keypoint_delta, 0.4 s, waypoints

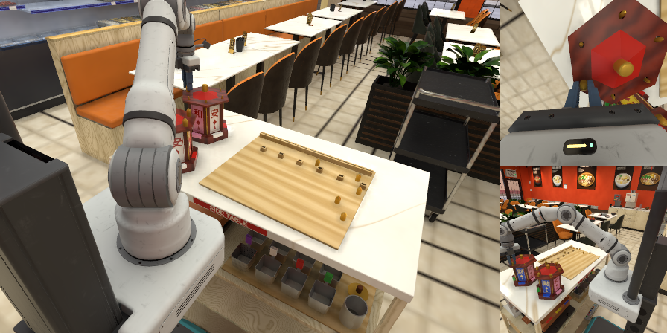R -215 440 1135, 0 100 2, 66 1 -75, 15. Base. Camera 1528, 3 58 81, 100 -6 0

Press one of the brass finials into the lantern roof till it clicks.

R501496501504500492494499503 B500500500
